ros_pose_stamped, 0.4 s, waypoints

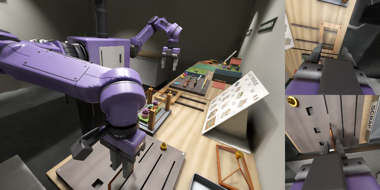R 547 -397 82, 0 0 -100, 100 2 0, 24. L 393 234 206, 0 0 -100, -100 -2 0, 67. Base. Camera 689 -560 392, -47 77 -43, 84 54 7
right_pose: {position: {x: 0.5466, y: -0.3971, z: 0.0822}, orientation: {x: -0.700, y: -0.714, z: 0.001, w: 0.001}}
right_gripper: {position: 0.0241}
left_pose: {position: {x: 0.3933, y: 0.2342, z: 0.2061}, orientation: {x: 0.714, y: -0.700, z: -0.001, w: 0.000}}
left_gripper: {position: 0.0671}
base: {forward: 0.0000, left: 0.0000, turn_left: 0.000}

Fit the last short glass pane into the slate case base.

right_pose: {position: {x: 0.5467, y: -0.3971, z: 0.0751}, orientation: {x: -0.700, y: -0.714, z: 0.001, w: -0.001}}
left_pose: {position: {x: 0.3929, y: 0.2344, z: 0.2060}, orientation: {x: 0.714, y: -0.700, z: -0.001, w: 0.000}}
